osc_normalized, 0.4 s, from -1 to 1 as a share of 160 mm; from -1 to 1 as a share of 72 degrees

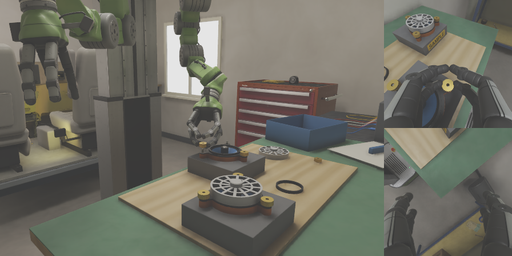R 357 -503 284, 15 2 -99, 78 -61 11, 126, tips 18 -74 147, 18 74 147, -18 74 147, -18 -74 147. L 385 -101 122, 38 -67 -64, -87 -50 0, 0, tips 18 9 143, 18 -6 142, -18 -17 146, -18 18 146. Base. Camera 907 -726 351, -65 72 -23, 74 67 1

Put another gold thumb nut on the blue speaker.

[0.000, 0.000, 0.000, 0.000, 0.000, 0.000, -1.00, 0.000, 0.000, 0.000, 0.000, 0.000, 0.000, 0.000, 0.000, 0.000, 0.000, 0.000, 0.000, -0.006, -0.005, -0.045, 0.000, 0.000, 0.000, 1.00, 0.000, 0.000, 0.000, 0.000, 0.000, 0.000, 0.000, 0.000, 0.000, 0.000, 0.000, 0.000, 0.000, 0.000, 0.000]
